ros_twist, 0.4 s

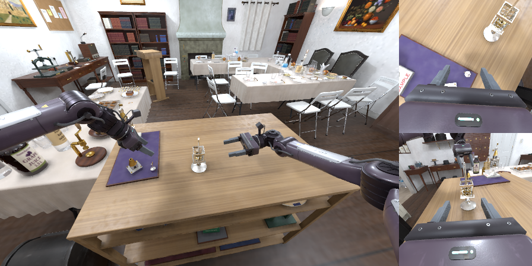R 601 -119 122, -15 97 -18, 99 15 -1, 74. L 564 245 148, 30 -41 -86, -80 -60 1, 74. Base. Camera 143 3 555, 80 2 -61, 3 -100 0

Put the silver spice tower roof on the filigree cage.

right_twist: {linear: {x: 0.000, y: 0.001, z: 0.000}, angular: {x: 0.00, y: 0.00, z: 0.00}}
right_gripper: {position: 0.074}
left_twist: {linear: {x: -0.015, y: 0.194, z: -0.080}, angular: {x: 0.00, y: 0.00, z: 0.42}}
left_gripper: {position: 0.074}
cmd_vel: {linear: {x: 0.000, y: 0.000}, angular: {z: 0.000}}
